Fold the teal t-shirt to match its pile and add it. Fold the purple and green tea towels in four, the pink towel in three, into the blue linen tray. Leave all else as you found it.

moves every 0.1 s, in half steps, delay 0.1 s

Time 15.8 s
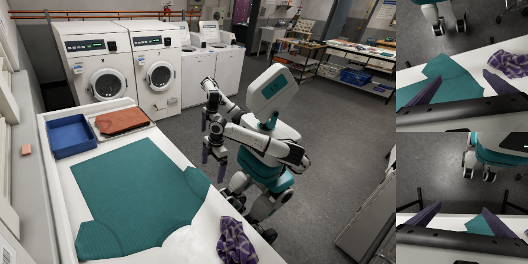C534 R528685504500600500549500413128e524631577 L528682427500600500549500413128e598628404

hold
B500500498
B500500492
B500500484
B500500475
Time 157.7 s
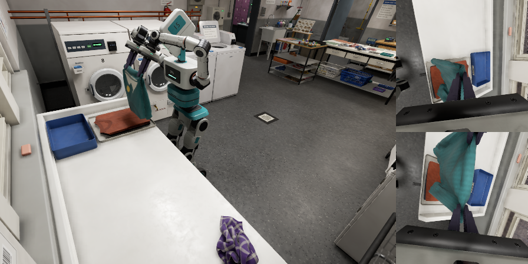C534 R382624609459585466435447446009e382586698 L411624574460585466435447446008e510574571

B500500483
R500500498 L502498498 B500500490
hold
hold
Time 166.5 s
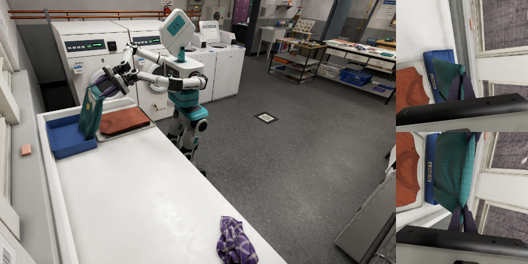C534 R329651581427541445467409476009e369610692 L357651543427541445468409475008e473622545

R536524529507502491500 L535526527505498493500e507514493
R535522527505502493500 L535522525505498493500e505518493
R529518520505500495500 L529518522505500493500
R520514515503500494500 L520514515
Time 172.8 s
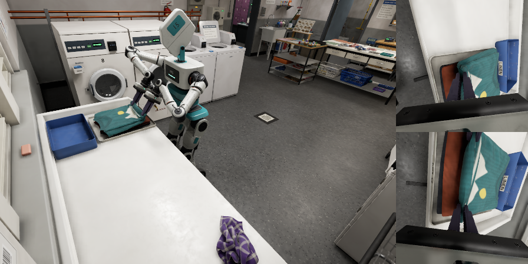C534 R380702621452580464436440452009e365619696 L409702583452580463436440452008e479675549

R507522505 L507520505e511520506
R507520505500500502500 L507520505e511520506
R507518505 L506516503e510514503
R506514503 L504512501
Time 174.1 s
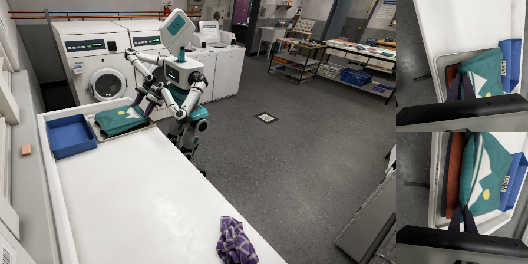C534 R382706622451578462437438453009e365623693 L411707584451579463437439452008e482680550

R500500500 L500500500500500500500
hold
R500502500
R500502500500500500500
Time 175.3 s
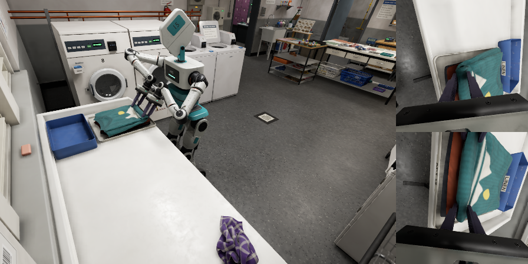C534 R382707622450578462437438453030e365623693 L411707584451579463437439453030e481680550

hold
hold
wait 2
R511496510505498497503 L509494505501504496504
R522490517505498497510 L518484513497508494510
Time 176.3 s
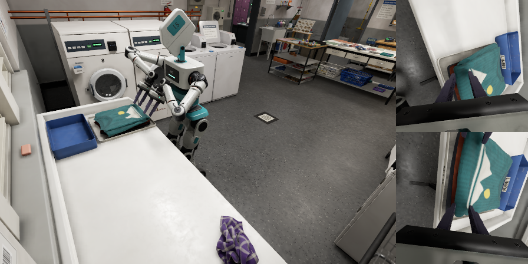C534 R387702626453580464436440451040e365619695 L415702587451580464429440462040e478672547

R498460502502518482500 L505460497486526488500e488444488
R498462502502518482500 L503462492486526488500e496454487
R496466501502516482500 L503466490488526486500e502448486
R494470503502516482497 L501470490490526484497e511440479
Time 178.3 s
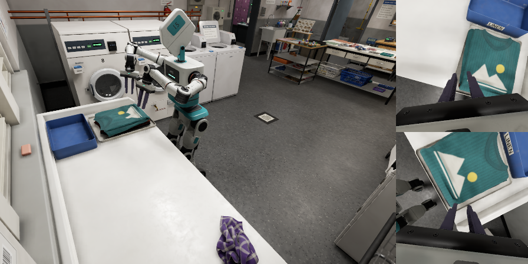C534 R375678625488599492401487496031e367612703 L410677569474595481414486548031e484635537

L499500496500500500496
L492504483498504500500
L484508468496506499490
L475516448494510501500
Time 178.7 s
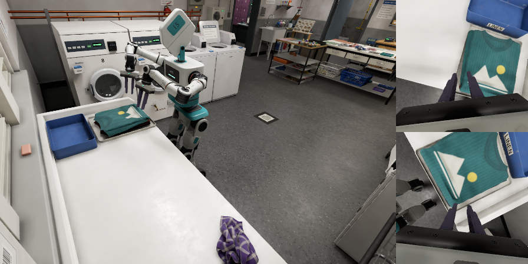C534 R375678625487599491401487496031e367612703 L410678568474594481414486549031e485635537

L469522433492514501495
L465526431490516501500
L463530434490518503494
R500500500 L462534440490518503500
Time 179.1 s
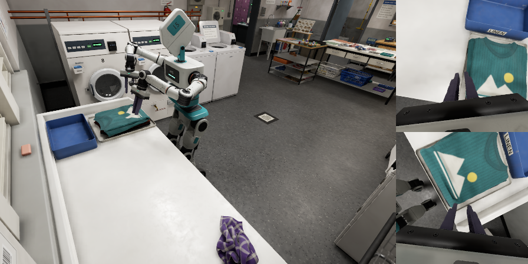C534 R375678624487599491401487496031e367612703 L402683553471593478420490559010e487638536

L463536444490516501497
L462538450490516501500
L460540454490516503495
L459542460490516503500
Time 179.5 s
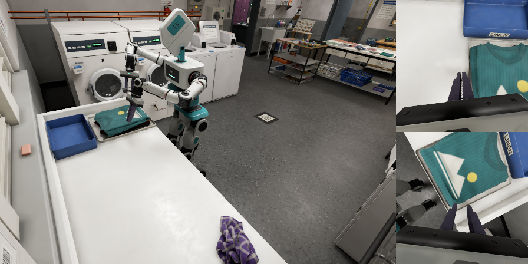C534 R375678624487599491401487496031e367612703 L394691541468591475428494569000e487641536

L459544464492514503500
L456550468492512503500
L456556470492510503500
L459562474494510501500
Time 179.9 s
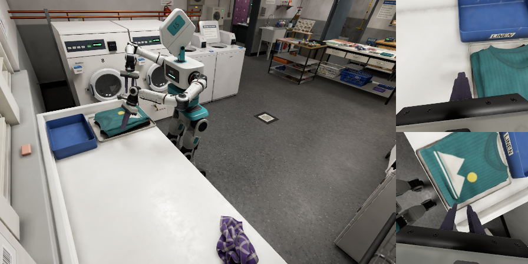C534 R375678624487599491401487496031e367612703 L386700534465590473435498576000e484646537

L464560483496508501500
L472550496496504501500
L479536509e484510510
L487516508
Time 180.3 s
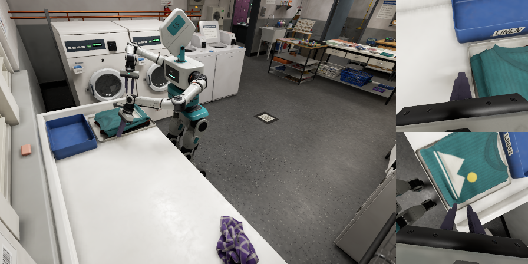C534 R375678624487599492401487496031e367612703 L378713530463589471439501580000e478651540

L495504503
hold
hold
L497500504
L495500507
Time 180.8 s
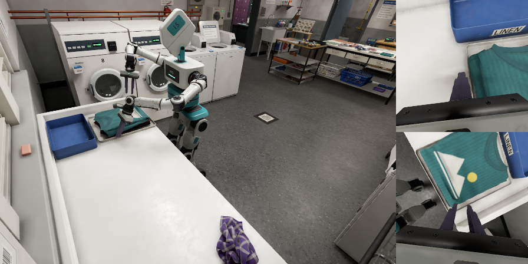C534 R375678624487599491401487496031e367612703 L377715531463588471439501579000e477652541

L490500513
L488498514
L488498516
L488498516
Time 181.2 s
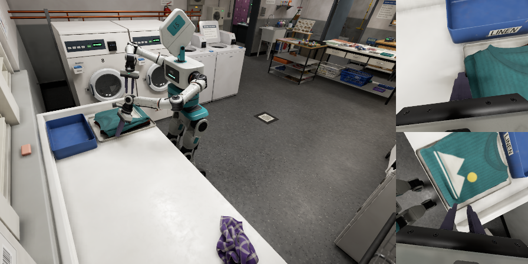C534 R375678624487599491401487496031e367612703 L375714534463588471439501579000e475652542

L488500516
L488500516502502500500
L488500516
L488500516
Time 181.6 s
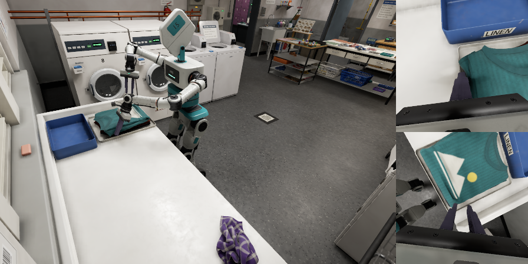C534 R375678624487599491401487496031e367612703 L373714537463588472440500580000e472652544

L490500515500500502500
L492500511
L497500508
hold
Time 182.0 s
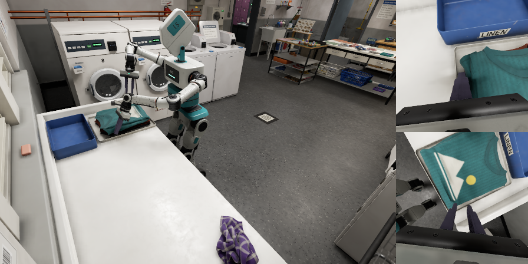C534 R375678624487599491401487496031e367612703 L371714540462588472440500580000e470652545

hold
hold
L508498487
L520494474500500498510
L530482472501500496508
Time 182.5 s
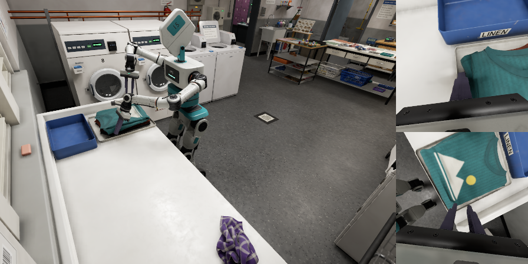C534 R375678625487599491401487496031e367612703 L372714538462588472440500580000e471652544

L533468478503500496515
L536454487505500495500
L537442497505500493523
L535438507505498493500
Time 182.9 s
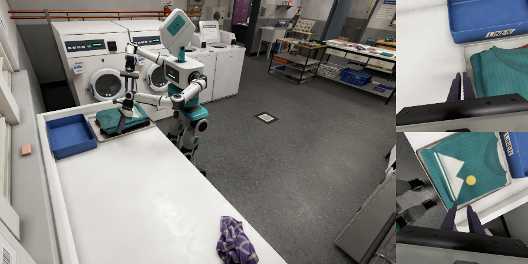C534 R375678624487599491401487496031e367612703 L379706534465590474440500580018e477649541

L534442515505500493508
L533448521507500491500
L531450524507500491507
L530452530505500491500
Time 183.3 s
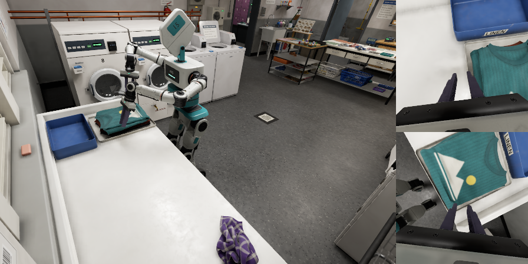C534 R375678624487599491401487496031e367612703 L387693538470593478440500580038e480642539

L529452536505500491508
L528454544507500491500
L526458548507500491504
L521466541505500491500
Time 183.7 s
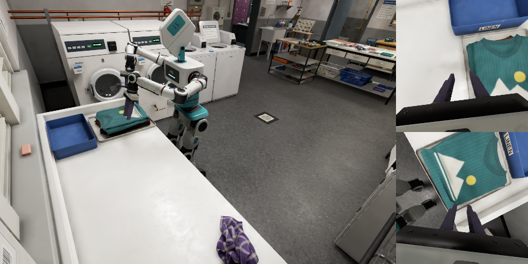C534 R375678624487599492401487496031e367612703 L393683546476595482440500580050e480637539

L514478532
L505488519503500496500
hold
hold
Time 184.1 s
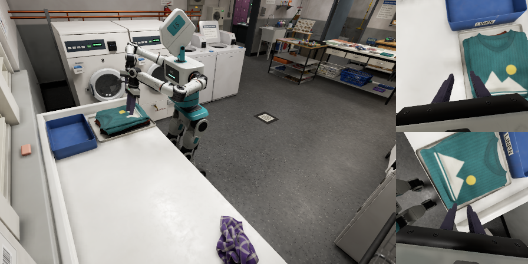C534 R375678624487599491401487496031e367612703 L395679552480597484440500580050e478634540

hold
R488500496498508500497 L499502496500500502497
R475500494494514501500 L497502494500500502492
R459502490492522503500 L493504489497500504500
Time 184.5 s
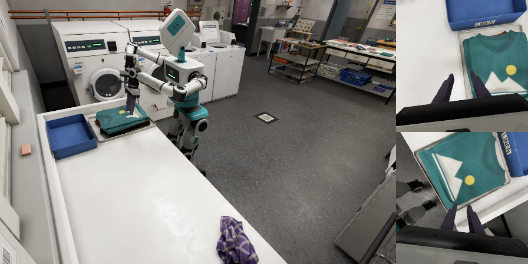C534 R374678624487599491401487498031e367612703 L395679552479597484440500580050e478634540

R449504489489528505500 L490506486495500503487
R443506486489530507494 L488510484495500503500
R444508484489530507490 L484512484497500506495
R446510484489530507500 L484514482497500506500
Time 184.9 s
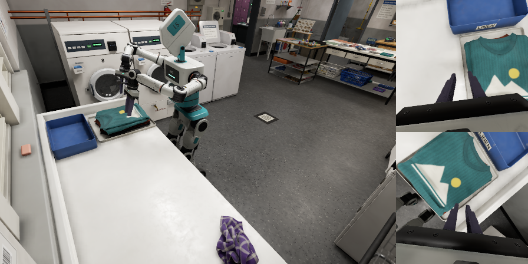C534 R362679621481597487404484521018e366614705 L393680549476595482440500580032e478635540

R446510482489530507497e501498496 L484516482497500506495
R446510482489532507500e499502492 L482518481495500505500
R446512482487532506496e497506490 L482522481495500503495
R446516482489530507500 L480524481497500504500
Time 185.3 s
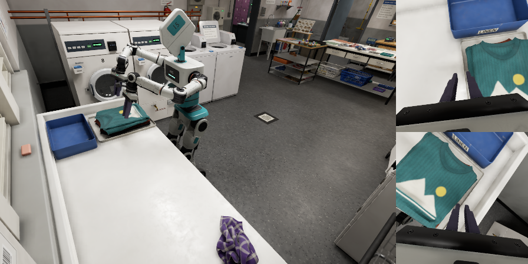C534 R351681617474595484412483545011e366615704 L389684545473594479440500580022e479637539

R446516480489530507500 L478524483497500506493
R446520478487528506500 L478526481495500507500
R445526476487526506496 L476530481495500507494
R441538476487524506500 L473540478495500507500
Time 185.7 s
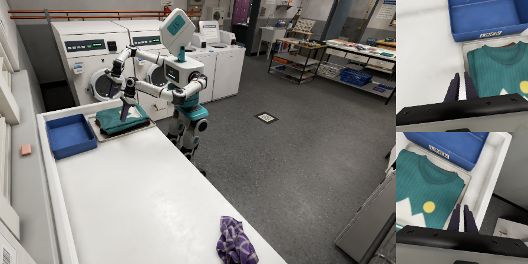C534 R339685613466593482425485564004e365617700 L385690541469592477440500580008e478640540

R441550474487524506495 L471550478495500509492
R449562477485524506500 L472556480493500509500
R458568480487522506500 L474558482493500507500
R470570484491514505500 L475558488495500505500
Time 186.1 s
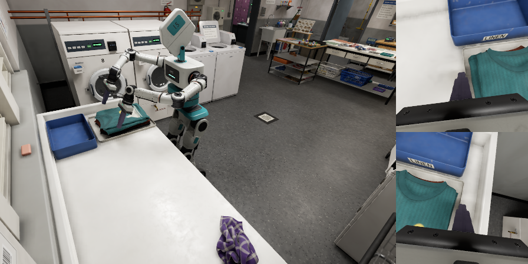C534 R328695608460590481437489577000e364624695 L379699536465590473440500580000e477645540

R480570487 L478558497
R489560490 L484550502
R497546495 L488536502
R500524498e501506494 L494518503
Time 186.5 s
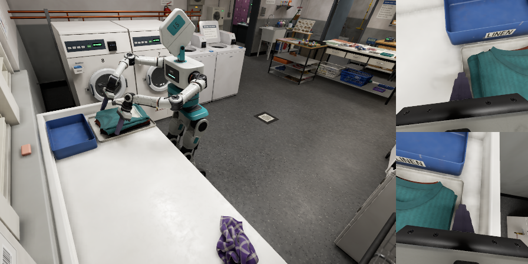C534 R323711605458588480442490581000e363632691 L374713535463588472440500580000e474651543

Le498496500
hold
L500498500
R500500500
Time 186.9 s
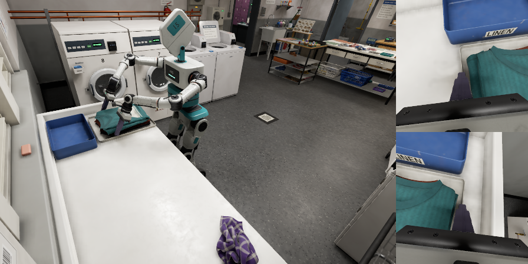C534 R323713605457588480442490581000e364632690 L374714535463588471440500580000e473651543

R503500496 L498500502
R505500493 L497500504
R510498489 L495500507
R510498485500502502500 L495500507
R510498483 L495500507
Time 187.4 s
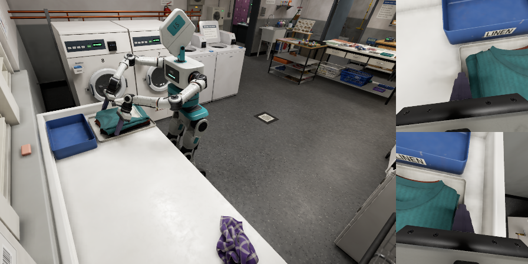C534 R324712604457588480442490581000e364632689 L373714536463588472440500580000e473651543

R510498483 L495500507
R512496484 L493500509502500500500
R512498484 L493498509
R512498484 L495498507
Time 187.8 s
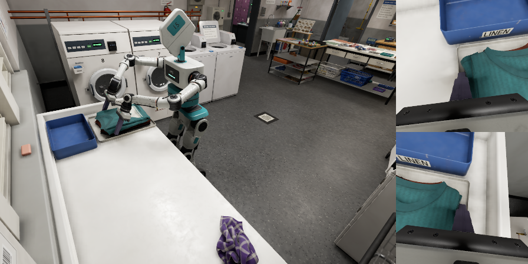C534 R326712600456588480443490581000e365632685 L372714538463588472440500580000e471652544

R515496482 L492498511500500502500
R517496480 L490498515
R517496478 L489498519
hold
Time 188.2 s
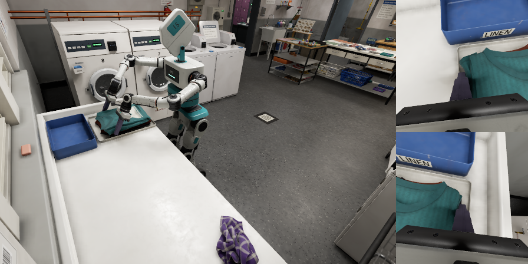C534 R327712599455588482444488582000e365632683 L372714537464588470439501579000e471652545

R519496482494496497500
R519496482 L487496522
hold
hold
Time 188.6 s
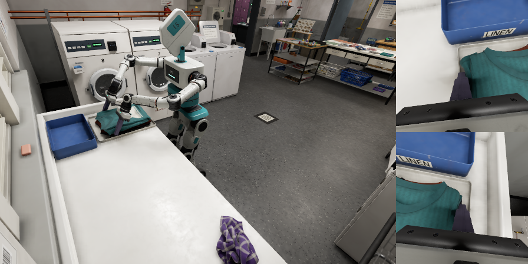C534 R327712599454587483444487582000e365632682 L372714537464588470438502579000e471652545

hold
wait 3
R511490491493492493500 L494488517505506505500
R508480503491490491510 L502478512507508505510
R509462509491492491509 L513460510508504503509
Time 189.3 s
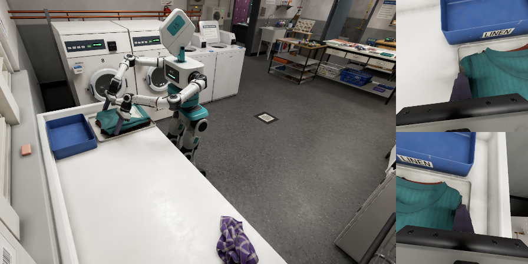C534 R327711599456588481442489581000e365632683 L372713538463588471440500580000e471651544

R510446516497496490517 L523448507508502497517
R511438522501500490500 L530440504507500495500
R515436520501500490524 L529436508505500495514
R520442519501500490500 L531440512505500493500
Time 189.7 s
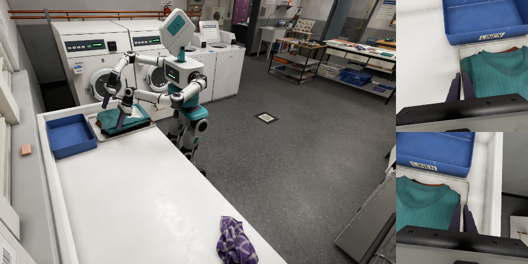C534 R330699602463590478440495580008e364627690 L377701539463590476441497581020e475647541

R524450517503500490520 L530446516505500491505
R530454516505498491500 L532452519505500491500
R536456517504498488506e505472511 L535454521507500491506
R542458518504500488500 L539456526507500491500
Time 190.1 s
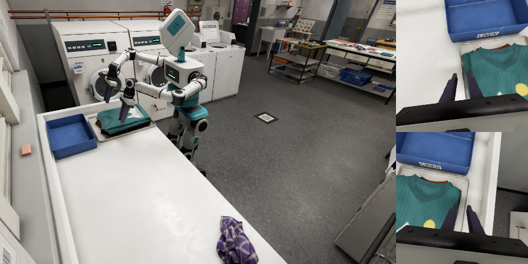C534 R335689606469593479439497579029e365622694 L383691543468592479441498581029e477641540

R546460520506500489506 L540456530505500491506
R552464521506500489500 L542460534508500489500
R558466520504500488506 L543462538508500489506
R564468521504500488500 L545464543507502491500
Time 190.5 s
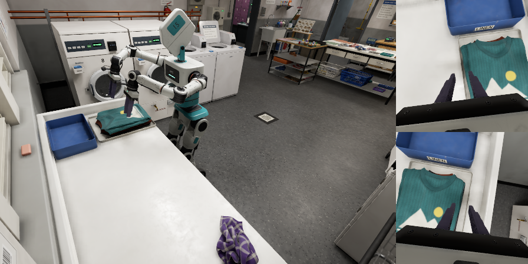C534 R347679611477596482439500579047e366617697 L393680550475596485441497580047e479636539

R564472521506500489503 L545466543505500491503
R556480516503500490500 L537476536505500491500
R543488510503498492500 L526484528
R521494507 L514492516503500496500
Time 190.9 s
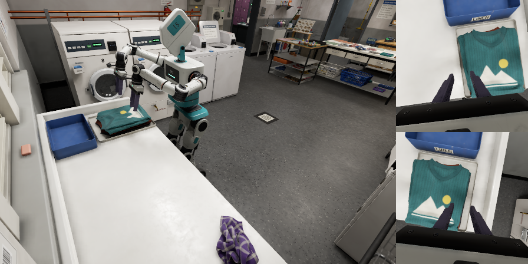C534 R359674615484597484438503579050e366614700 L402674558480597489441498581050e481632539

hold
L500502500
hold
hold
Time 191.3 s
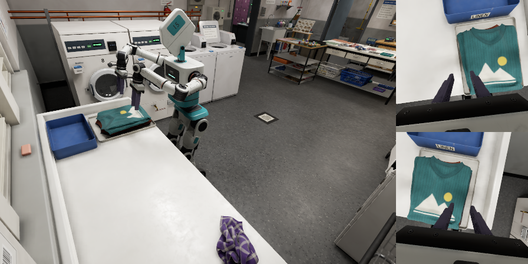C534 R361673615486598485438503578050e367613700 L403673560482598489441498581050e481632539

hold
B500500502
B500500506
B500500513
L500500500 B500500520
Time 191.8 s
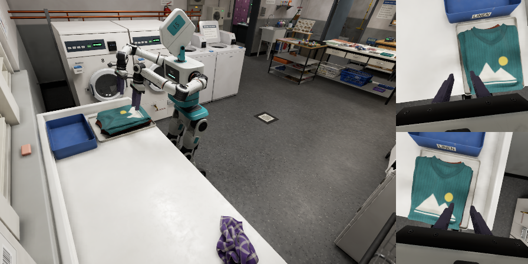C534 R361673614486598485437503578050e366613699 L404674559482598489440498580050e482632539

R502500498 B500500527
B500500533
L502500498 B500500540
R500500498 B500500546
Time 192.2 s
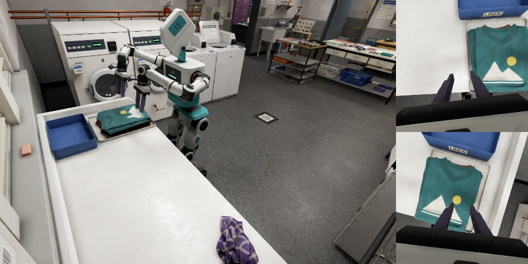C534 R367673603487598484430503572050e364613690 L414674552483598488433498574050e492632539

B500500552
B500500557
B500500562
B500500566
